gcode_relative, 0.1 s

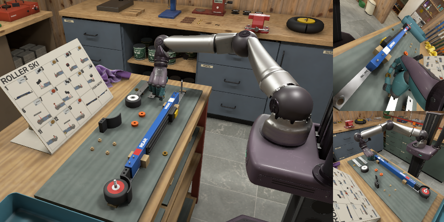R 547 -219 35, 0 0 -100, -17 98 0, 4, tips 18 32 107, 18 60 108, 6 44 67, -10 40 59, -21 39 54. Base. Camera 176 784 676, 27 -79 -55, -94 -33 1

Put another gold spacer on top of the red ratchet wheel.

G91 G1 X-2.8 Y23.2 Z3.5 A0.0 B0.0 C0.0 S0.0
